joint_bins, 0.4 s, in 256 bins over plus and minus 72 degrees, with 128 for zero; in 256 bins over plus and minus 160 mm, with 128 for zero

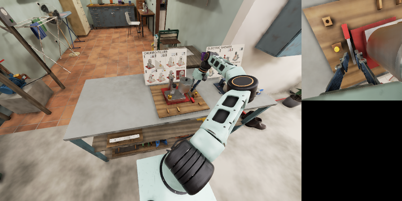R joints -118 -75 -111 56 -55 85 -12, 555 -336 67, -2 20 -98, 1 98 20, 24. Torso joints 342. Base. Camera -4 120 656, 64 -12 -75, -19 -98 0

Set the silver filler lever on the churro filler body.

128 126 124 130 128 123 129 44 128 128 128 128
